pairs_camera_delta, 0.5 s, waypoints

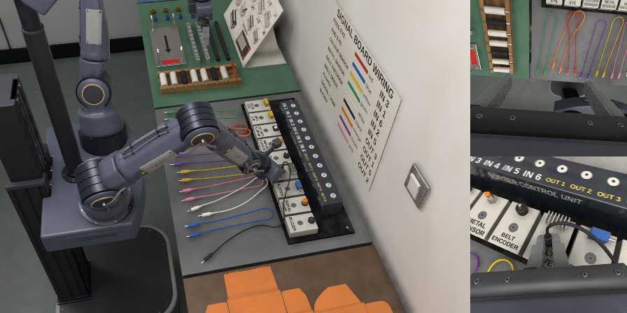R 151 45 1694, 53 16 83, 63 58 -51, 10. L -106 -412 1660, -3 68 73, 21 72 -66, 110. Base. Camera 1328, 3 -68 -73

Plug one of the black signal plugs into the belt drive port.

R: position x=+1 y=-1 z=+0 rotation rx=-0.2 ry=+0.1 rz=-0.2 grip=+12 | L: position x=-1 y=+0 z=-1 rotation rx=+0.0 ry=+0.1 rz=+0.0 | base forward=+0 left=+0 turn_left=+0.0
